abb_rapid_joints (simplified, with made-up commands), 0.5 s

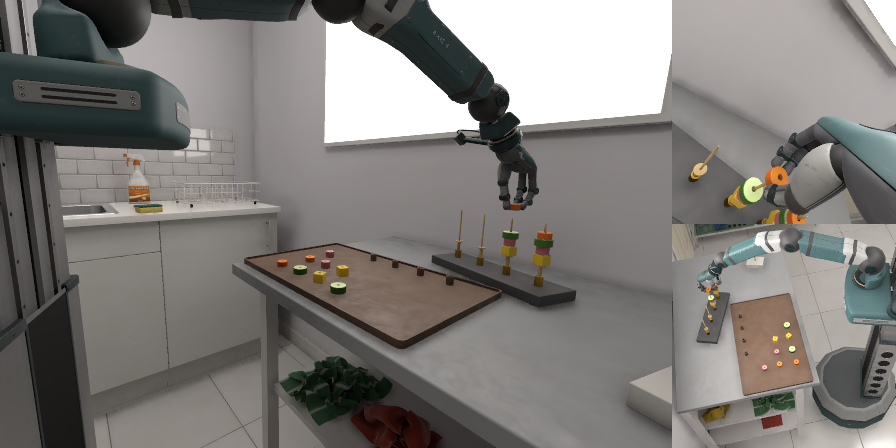R joints 3 71 50 22 0, 830 -28 195, 0 0 -100, 100 -6 0, 20, tips 15 28 124, 24 63 125, 6 64 125. Torso joints 845. Base. Camera 185 -549 257, 37 92 -16, 93 -37 2
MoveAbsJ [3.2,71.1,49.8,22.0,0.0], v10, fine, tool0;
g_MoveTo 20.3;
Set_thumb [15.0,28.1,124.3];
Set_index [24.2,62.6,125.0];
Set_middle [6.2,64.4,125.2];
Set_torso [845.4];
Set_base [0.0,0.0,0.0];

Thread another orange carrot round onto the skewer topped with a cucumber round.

MoveAbsJ [3.1,74.6,47.7,20.6,0.1], v60, fine, tool0;
g_MoveTo 5.8;
Set_thumb [16.2,34.7,122.7];
Set_index [23.2,60.6,124.7];
Set_middle [6.2,60.9,123.8];
